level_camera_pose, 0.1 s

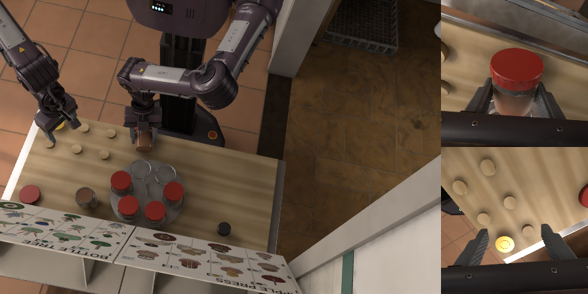R -308 1194 601, 0 100 0, -59 0 -81, 75. L -79 1303 635, 3 94 -34, 100 0 8, 56. Base. Camera 2227, 12 90 43, 99 -13 0
R423799400500600500441500419075 L480826409503594466600500508056 B500500500

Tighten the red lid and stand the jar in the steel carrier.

L480823409503594466600500508044
